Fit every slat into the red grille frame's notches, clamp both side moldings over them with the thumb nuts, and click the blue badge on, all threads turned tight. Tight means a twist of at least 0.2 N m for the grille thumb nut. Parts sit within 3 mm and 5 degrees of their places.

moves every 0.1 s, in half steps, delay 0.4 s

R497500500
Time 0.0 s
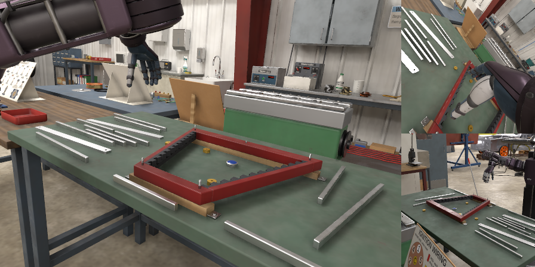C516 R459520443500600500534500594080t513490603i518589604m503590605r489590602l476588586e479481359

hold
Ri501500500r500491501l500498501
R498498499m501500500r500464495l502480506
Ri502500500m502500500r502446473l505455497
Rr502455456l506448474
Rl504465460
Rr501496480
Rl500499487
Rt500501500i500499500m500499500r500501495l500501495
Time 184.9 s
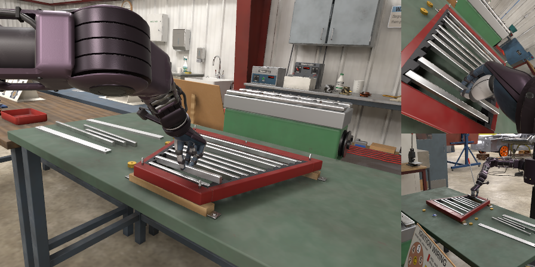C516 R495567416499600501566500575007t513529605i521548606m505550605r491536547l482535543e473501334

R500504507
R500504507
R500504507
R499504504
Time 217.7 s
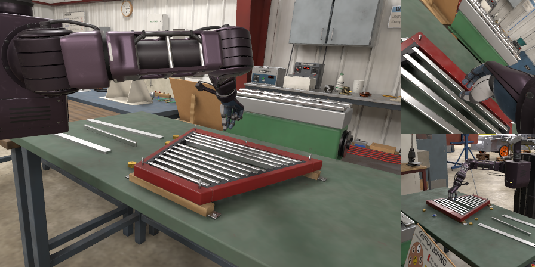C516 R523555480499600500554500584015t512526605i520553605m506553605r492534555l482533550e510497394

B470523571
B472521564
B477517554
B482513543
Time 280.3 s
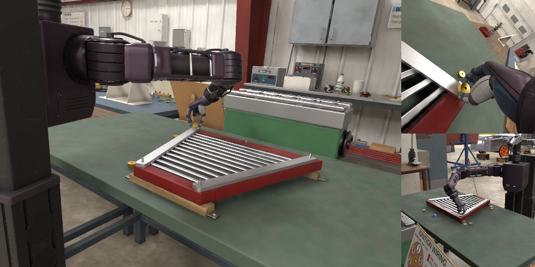C516 R499564517500600500407500538018t513522604i520554605m505553605r491536547l482535543e517506447

Rt500497500i500503500m500503500
Rt500496500i500504500m500505500
Ri500504500m500504500
Rt500498500i500502500m500504500r500500501l500500501
Ri500501500m500503500r500497503l500499503
R498498496i500501500r500498505l501498504
R500498476t500501500r500499503l501499504
R503498458r500500502l500500503
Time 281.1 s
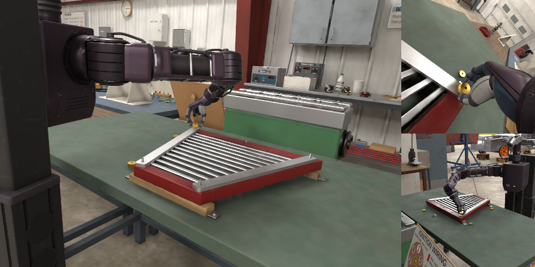C516 R499564517500600500407500538027t513518605i520558605m505557605r491536547l482535543e517507447

R518498495r500500502l500500502
R528498554
R500500566m500493499r500500502l500500501e463508567
R466502538i498495500m500494499r500500502l500500501e482496529
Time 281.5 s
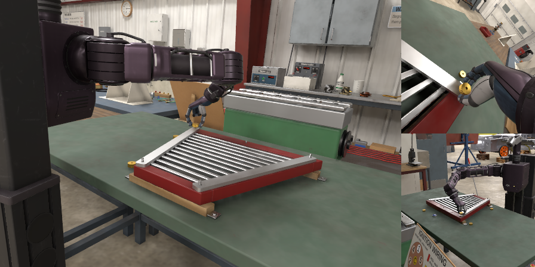C516 R499564516500600500407500537029t513518604i520560605m505560605r491534552l482533547e518506445

R453500484i499497500m500499500e513486482
R462498446
R493496437m500501500l501500501
R523498450t509506500
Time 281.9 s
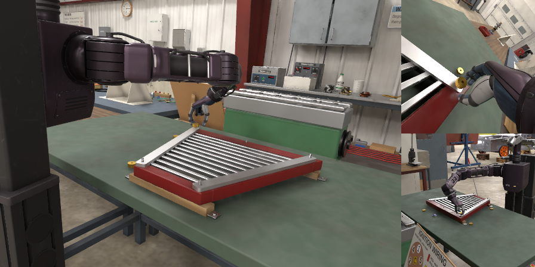C516 R502564521500600500407500537030t513519604i521562605m505561605r491534553l482533549e515508451

R540498509
R540502565t501501500
R504502571
R468502536t499500500m499495499
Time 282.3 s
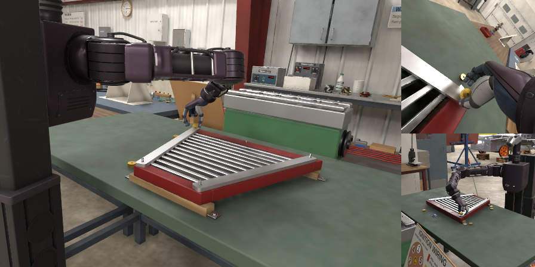C516 R496564514500600501407500538032t510515605i520560605m505560605r491534555l482533550e519505444

R453498484m500499500e514482480
R462496446
R493498437
R522498452t508506500
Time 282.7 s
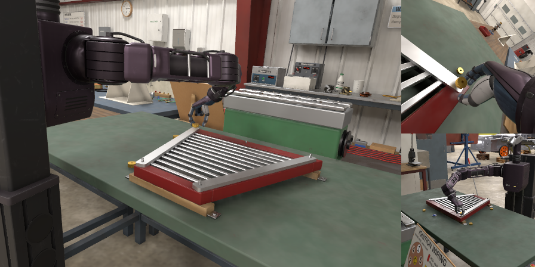C516 R502564521500600500407500537030t513519604i520562606m505561605r492534555l482533550e515508451

R542498510
R540500565
R504502568
R468502536e483494532
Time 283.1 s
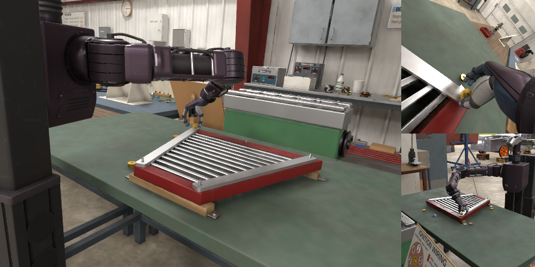C516 R496564514500600501407500538032t510515605i520560605m505560605r492534555l482533550e519505444

R453500484
R460496445
R493498437t502501500
R522498452t508507500
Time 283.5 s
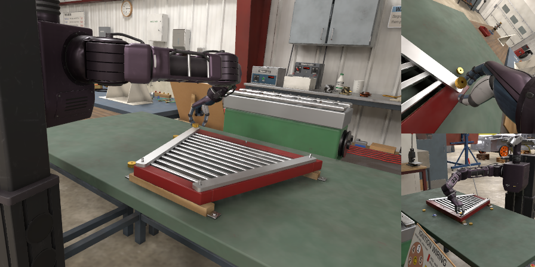C516 R502564521500600500407500537030t513519604i520562606m505561606r492534555l482533550e515508451

R542498510t503504500
R541500563
R505500569e462504569
R466502538t499500500m499495499
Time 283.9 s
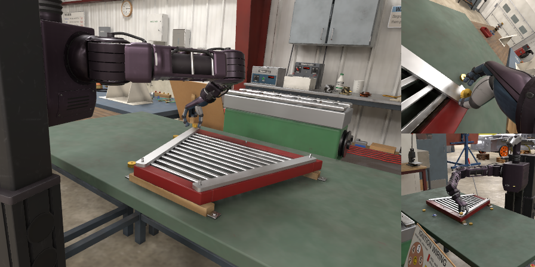C516 R496564514500600501407500538032t510515604i520560605m505560605r492534555l482533550e519505444

R451500486m500499499
R460498445
R494498435
R523498450t510506500
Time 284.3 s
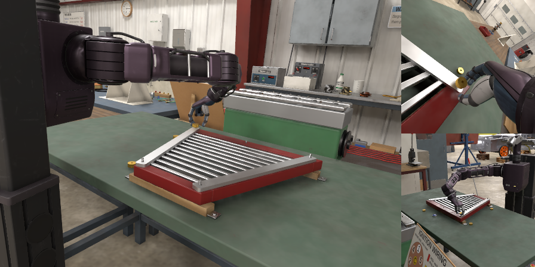C516 R502564521500600500407500537030t513519604i520562606m505561606r492534555l482533550e515508451

R540498509
R540500565t502501500m500500501e462510571
R505500569t499500500
R469502537t499500500
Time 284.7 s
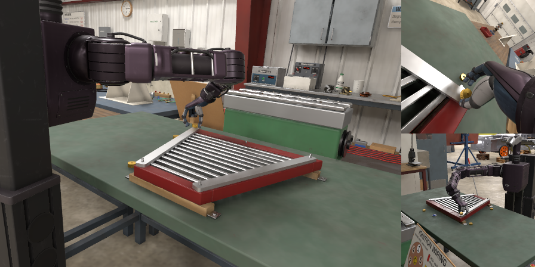C516 R496565514500600501407500538032t509515605i520560605m505560605r492534555l482533550e519506444

R451500483
R460496445
R493496437
R522496452t509506501
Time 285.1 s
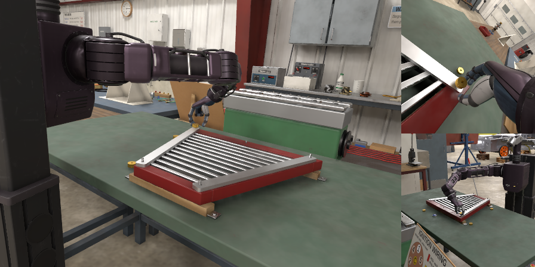C516 R502564521500600500407500537030t513519604i520562606m506561606r492534555l482533550e515507451

R542498510t504504500e494502515
R540502565t501501500
R505500569m499497499
R468502536m499495498
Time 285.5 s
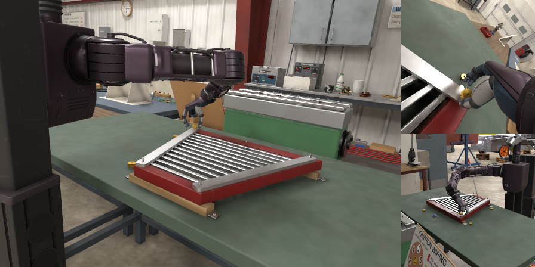C516 R496565514500600501407500538032t510515604i520560605m505560606r492534555l482533550e519506444

R453500484m500499499
R460496445
R493496437
R522498452t508507500e521494459
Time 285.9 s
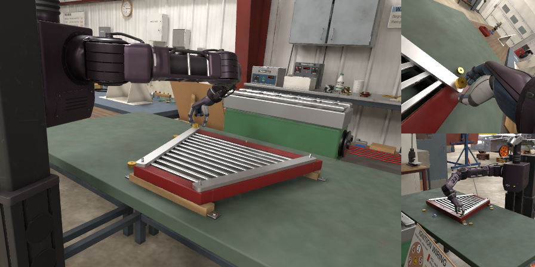C516 R502564521500600500407500537030t513519604i520562606m505561606r492534555l482533550e515507451

R542498510e494500515
R540500565t501501500
R505502569m499497500
R468502536m499495499
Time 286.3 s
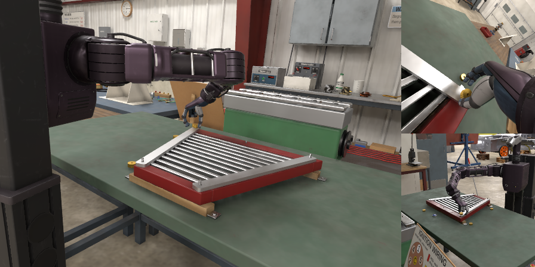C516 R496565514500600501407500538032t510515605i520560605m505560605r492534555l482533550e519506444

R451500483m500499500
R460496445
R493498437t502501500
R523498450t508507500e523494457
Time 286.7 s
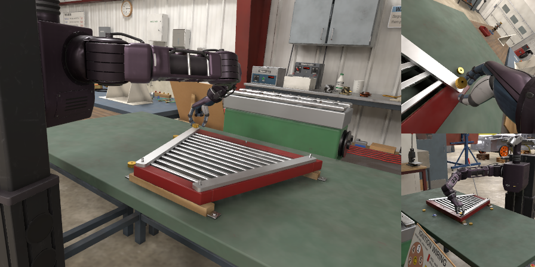C516 R502564521500600500407500537030t513519604i520562606m506561605r492534555l482533550e515507451

R542498510e494500513
R540500565t501501500
R505502569
R468502536m499495499
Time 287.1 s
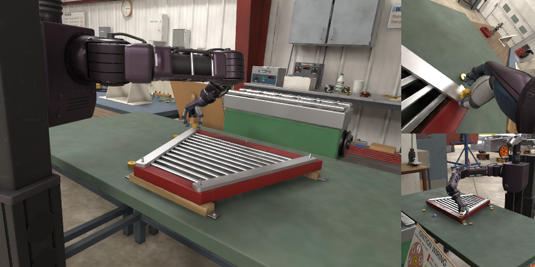C516 R496565514500600501407500538032t510515605i520560605m506560605r492534555l482533550e519506444

R451500483m499499500
R461496448
R491496460e521490466
R516498491t508507500e503498500
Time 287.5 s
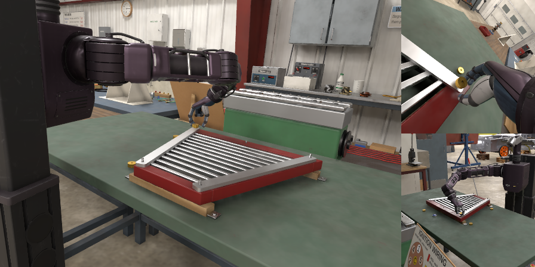C516 R502565521500600500407500537030t513519604i520562606m506561605r492534555l482533550e515507451

R519498511t504507500
Rt501502500
Rt499500500
hold
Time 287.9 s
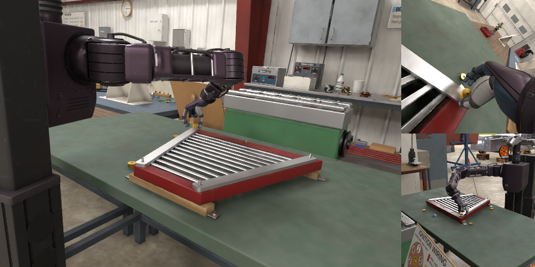C516 R496565516500600501407500538033t510514605i520560605m505560605r492534555l482533550e518506445

hold
hold
R501500474498500499500
R507498459
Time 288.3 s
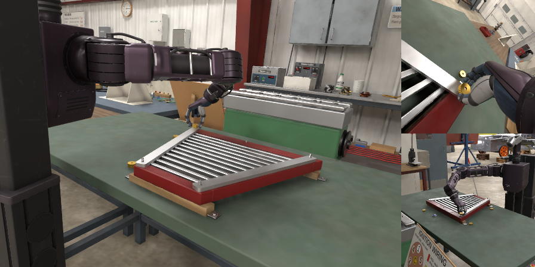C516 R499565517500600500407500537028t513519605i520560605m505560605r492534555l482533550e517506447

R522498500
R528498558m501497499
R499500565m500493498
R464502534m500494499e486494524
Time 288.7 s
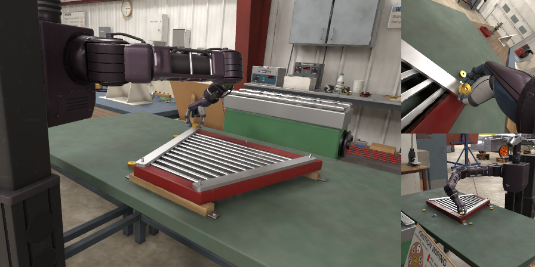C516 R499565516500600500407500538028t512519605i520560605m505560605r492534555l482533550e518506445

R452500481m500499500
R463496445
R497496437
R525496454t509506500
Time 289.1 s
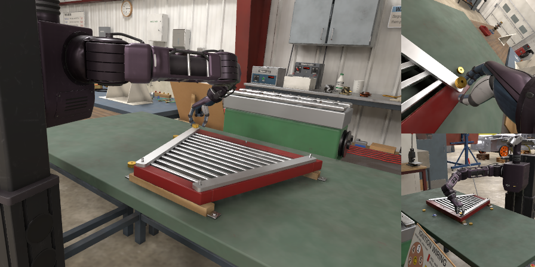C516 R502565521500600499407500537030t512519605i520562606m505561605r492534555l482533550e514508452

R543498515t504504500
R539500566t501501500e461510570
R501502569
R464502534m499495499
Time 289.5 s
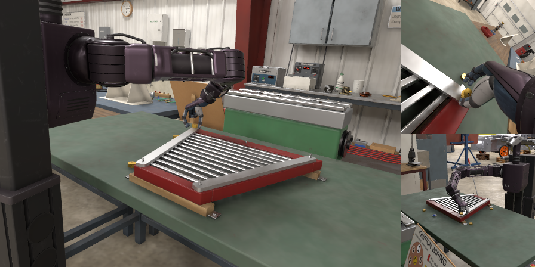C516 R497565514501600500407501538032t510515605i520560605m505560605r492534555l482533550e519505444

R452500478m500499500
R466496444
R497496437
R524498456t508506500
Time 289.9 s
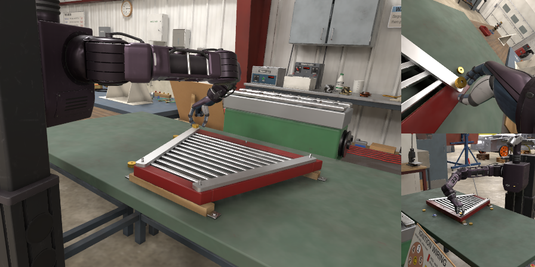C516 R502565521500600499407500537030t513519605i520562606m506561605r492534555l482533550e514507452

R543498515t503504500
R539502566t500501500e461514570
R502502567e463506564
R465502532m499495499e486496524
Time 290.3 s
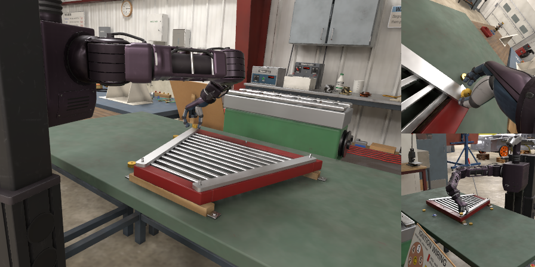C516 R497565514501600500407501537031t511516605i520560605m506560605r492534555l482533550e519505444

R452500478m499499500e516490477
R463496445e532486447
R497496437
R524498456t508506500
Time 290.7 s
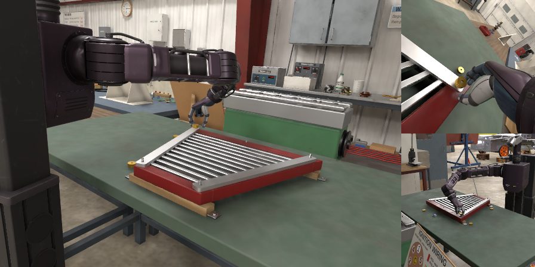C516 R502565521500600499407500537030t513519605i520562606m506561606r492534555l482533550e514507452

R543500515
R539500566t501501500
R502500567e464508562
R465502532m500495499e485494529
